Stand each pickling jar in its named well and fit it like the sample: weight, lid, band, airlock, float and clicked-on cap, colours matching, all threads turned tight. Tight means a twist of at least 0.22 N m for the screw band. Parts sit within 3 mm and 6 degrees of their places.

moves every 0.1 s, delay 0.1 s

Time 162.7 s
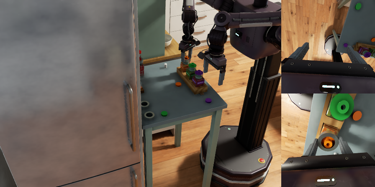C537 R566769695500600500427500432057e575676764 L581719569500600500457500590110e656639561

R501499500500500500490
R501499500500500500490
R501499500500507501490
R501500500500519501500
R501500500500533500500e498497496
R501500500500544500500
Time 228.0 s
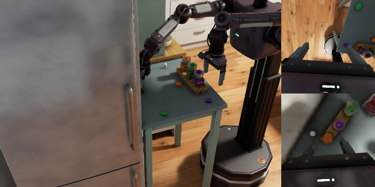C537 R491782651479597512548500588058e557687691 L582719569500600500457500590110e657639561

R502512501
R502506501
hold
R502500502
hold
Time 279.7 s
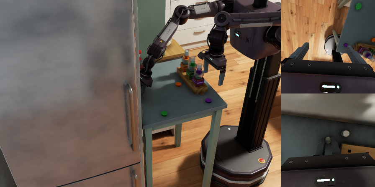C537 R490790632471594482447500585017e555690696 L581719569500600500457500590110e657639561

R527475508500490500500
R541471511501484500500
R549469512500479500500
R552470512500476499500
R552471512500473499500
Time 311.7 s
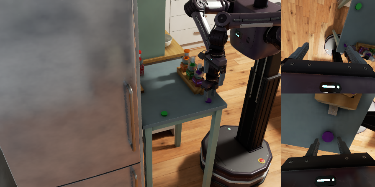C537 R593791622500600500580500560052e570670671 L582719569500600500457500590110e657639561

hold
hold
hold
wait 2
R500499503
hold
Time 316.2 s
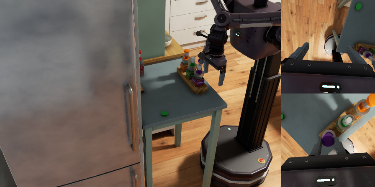C537 R582747653468594510529500596036e582632699 L582719569500600500457500590110e656639561

hold
hold
R501504501
R501507501500500501500
R501507501
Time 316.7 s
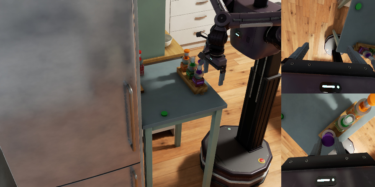C537 R582749653468594510529500596036e582633698 L582719569500600500457500590110e656639561

R501505501
R498502502
R495500503499500499500
R496500503498500494500
R498501503496500488500
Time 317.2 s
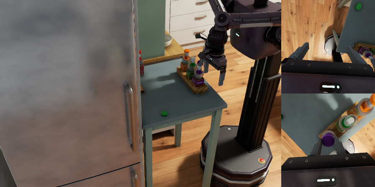C537 R581751653469595509529500596036e581634697 L582719569500600500457500590110e656639561

R499502502495500486500
R500502502496500485500e487509530
R500502502496500485500
R500501501496500487500
R502502501497500492500
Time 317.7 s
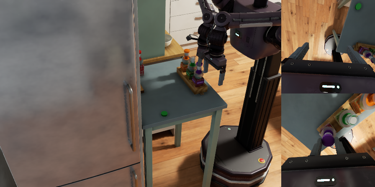C537 R580752654496600501529500596036e573639713 L581719569500600500457500590110e656639561

R504503500
hold
hold
hold
hold
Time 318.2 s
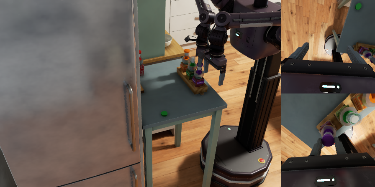C537 R581753654501600499529500596036e571641717 L582719569500600500457500590110e657639561

R501503501
R501506501
R501509501
R501512501
R500512501
R500513501
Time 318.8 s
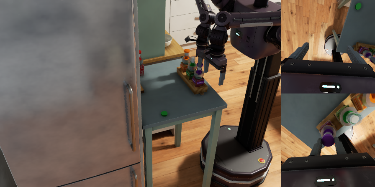C537 R581753654500600499529501596036e571641716 L582719569500600500457500590110e656639561

R501513501
hold
R501507501
R501503501
R501498501
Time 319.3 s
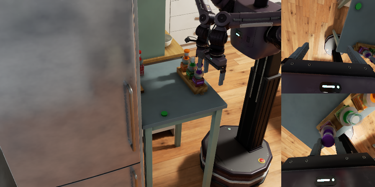C537 R581754654500600499529501596036e570642716 L582719569500600500457500590110e656639561

R501494501
R501491501
R502490501
R502493501
hold
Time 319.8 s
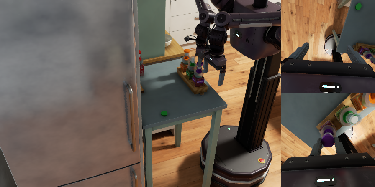C537 R581751654501600499529500596036e571641718 L581719569500600500457500590110e657639561

hold
R500498501
hold
hold
R502498501
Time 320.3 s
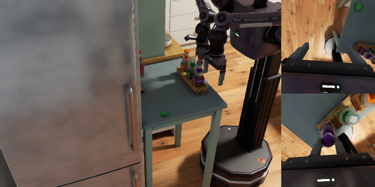C537 R581751654501600499529500596036e571641718 L581719569500600500457500590110e657639561

hold
hold
R501502501
R501505501
R501505501
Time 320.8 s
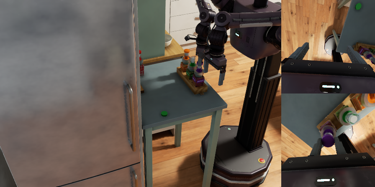C537 R581751654501600499529500596036e571641718 L582719569500600500457500590110e657639561

R501503500
R501501500
R501500501
hold
hold
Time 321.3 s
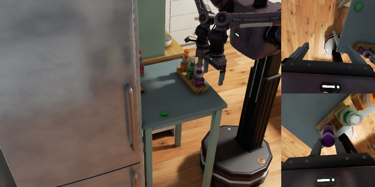C537 R581754654501600499529500596036e570642716 L581719569500600500457500590110e657639561

hold
hold
hold
R501499500e501498496
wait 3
R501500501500500500516
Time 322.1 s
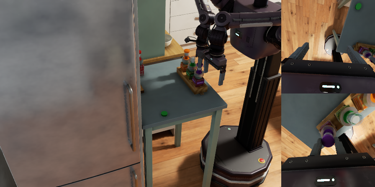C537 R581754653500600500529500596036e571641716 L582719569500600500457500590110e656639561

hold
hold
hold
hold
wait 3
R501490501500499500500
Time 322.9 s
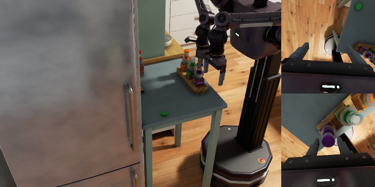C537 R581754653501600500529500596052e570642716 L581719569500600500457500590110e656639561

R500481500
R497481499500498501500
R494487497500496501500
R486494492500494501500
R477501486500491501500e501499484
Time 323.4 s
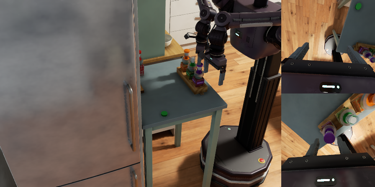C537 R579747653500600500525500597052e573639718 L582719569500600500457500590110e656639561

R466511480501484502500e497504473
R458520475500477504500e486518470
R457526473499472506500e478531473
R459529472499470506500e478535475
R461529470498468506500e482535475
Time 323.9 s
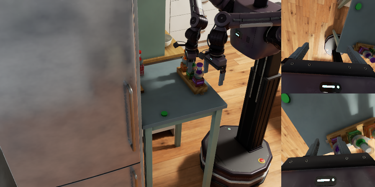C537 R560754641495600499491500600052e568645706 L581719569500600500457500590110e656639561

R464528467497467506500e484537477
R468528465497467506500e487537477
R470529462496467506500e491537476
R472529458495469505500e495537473
R475529456496471504500e499539470
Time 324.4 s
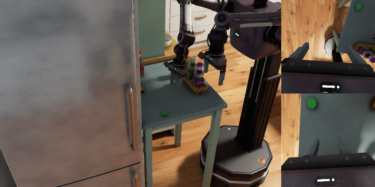C537 R541770622488599490435500576052e561664694 L582719569500600500457500590110e657639561

R477529454496473503500e503544466
R478529454496477502500e508547464
R482527462497485502500e514543462
R487522472498492501500e519539466
R494513484498497501500e513528479
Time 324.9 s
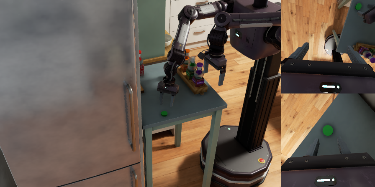C537 R528787598491597480409500541052e564686676 L581719569500600500457500590110e657639561

R499507495e507517491
R500502500
R500501502
hold
hold
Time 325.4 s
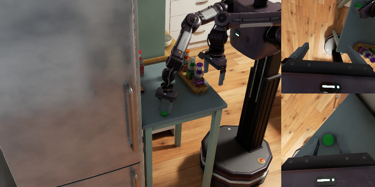C537 R526791594491597478408500539052e567693670 L582719569500600500457500590110e657639561

hold
hold
hold
hold
R501499503
R501498503
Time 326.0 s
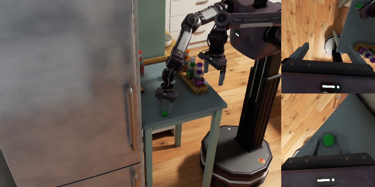C537 R526791593491597478408500539052e567693670 L582719569500600500457500590110e657639561

R501498503
hold
hold
hold
R501503502
R501508502
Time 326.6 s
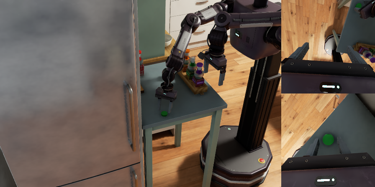C537 R525791594491597478408500539052e567693671 L582719569500600500457500590110e657639561

R502510502
R501509502
R501506502
R501503502
R501501502
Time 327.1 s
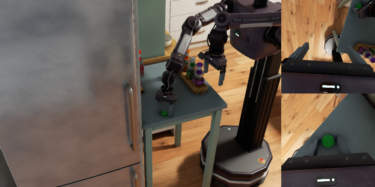C537 R526796594491597478408500539052e568697669 L582719569500600500457500590110e657639561

hold
hold
R501499502500500500460
R501499502500500500460
R502499503500500500460
hold
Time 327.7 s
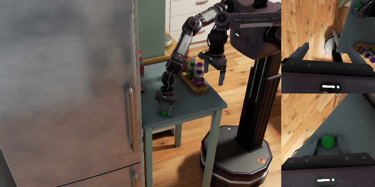C537 R525796593491597478408500538051e568697669 L582719569500600500457500590110e657639561

R501499502500500500460
R501499502500500500490
R502498502500500500490
R502494503499500500490
R502489505499499500500
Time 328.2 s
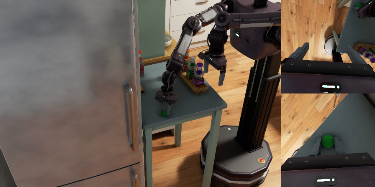C537 R526796594491597478408500538036e568697669 L582719569500600500457500590110e657639561

R505483512499497500500
R510479520499495500500
R517474531498492501500e476479545
R522470540496488501500e476478559
R525469544494484501500
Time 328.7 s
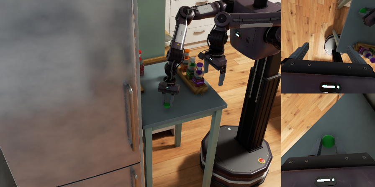C537 R531785603492596474404500529036e559687684 L582719569500600500457500590110e657639561

R526470546494481500500
R527471546494480500500
R528471545494479499500
R528472545493478499500
R528472545493477499500
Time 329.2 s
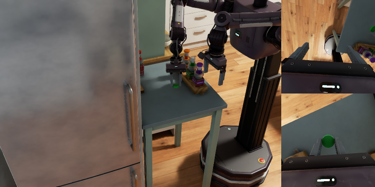C537 R544770626501593462400500498036e555675720 L582719569500600500457500590110e657639561

R528472546493478498500
R528471547494478497500
R528471547495479497500
R528471547495481496500
R529473548496483496500
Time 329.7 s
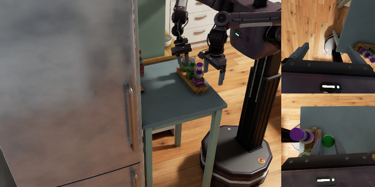C537 R560753653522586455411499455036e566673752 L581719569500600500457500590110e657639561

R529476548497486497500
R525484542498490498500
R519493533499494498500
R511501520
R505505509
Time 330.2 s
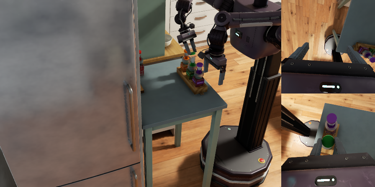C537 R573744674533583455420499439036e582681772 L582719569500600500457500590110e656639561

R502505503
R501503501
hold
R502501501
hold
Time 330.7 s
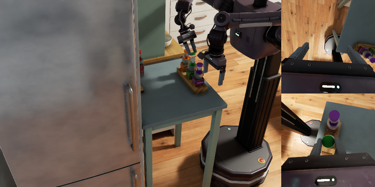C537 R573746676534583456421500439036e584682774 L581719569500600500457500590110e656639561

hold
hold
R501499499
hold
R501503500
R501508500
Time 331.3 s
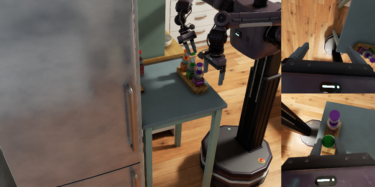C537 R573747675534583456421500439036e584682774 L581719569500600500457500590110e656639561

R501508500
R501505499
R503502497
R505500495501500501500
R505500496505500504500
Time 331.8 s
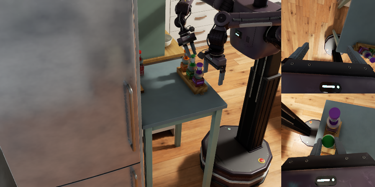C537 R573750675534583456421500439036e583683773 L581719569500600500457500590110e656639561

R503500498509500507500
R503501499511500509500
R502501499512500509500
R502502499512500509500
R502502499511500509500
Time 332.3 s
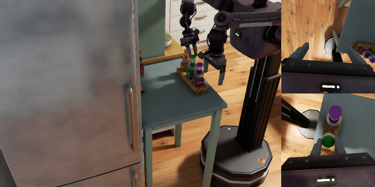C537 R574751674525591468420500439036e577676767 L581719569500600500457500590110e656639561

R501502501508500506500
R500502502
R501502502
hold
hold
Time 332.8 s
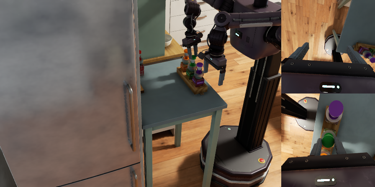C537 R574752674515597481420500440036e572671760 L581719569500600500457500590110e656639561

hold
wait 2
R501500500
R501500499
hold
hold
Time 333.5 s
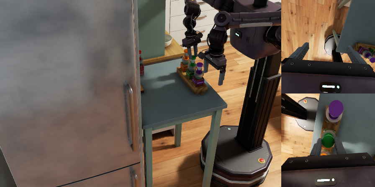C537 R574752674515597481420501439036e572671760 L581719569500600500457500590110e656639561

R501503499
R501506500
R502510500
R502512500
R501513500
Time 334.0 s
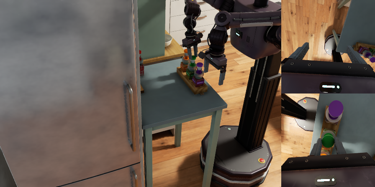C537 R574753674514597481420500440036e572671760 L582719569500600500457500590110e656639561

R502514500
hold
hold
R502507500
R502503500
R502499500
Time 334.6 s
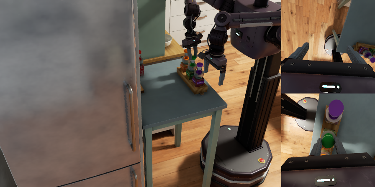C537 R574754674515597481420500439036e572672759 L582719569500600500457500590110e656639561

R502494500
R502490500e501493499
R502488500
hold
hold
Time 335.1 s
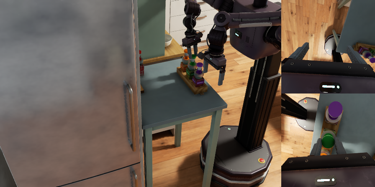C537 R574751674515597481420501439036e572670760 L581719569500600500457500590110e657639561

R501497501
hold
hold
R501503500
R502507500
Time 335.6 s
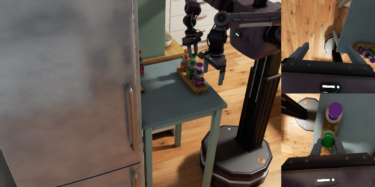C537 R574750674515597481420500439036e573670760 L581719569500600500457500590110e656639561

R502507500
R501504500
R501501500
R501500500
hold
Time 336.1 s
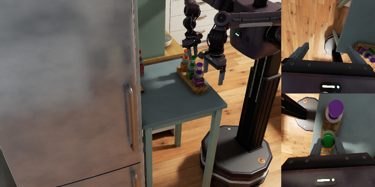C537 R574753674515597481420500439036e572671759 L581719569500600500457500590110e656639561

hold
hold
R501501500500500500516
hold
hold
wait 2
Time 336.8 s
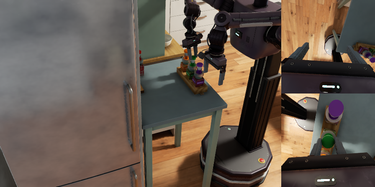C537 R574754674515597481420500439036e572671759 L582719569500600500457500590110e656639561

hold
hold
hold
R502488501
R501479500
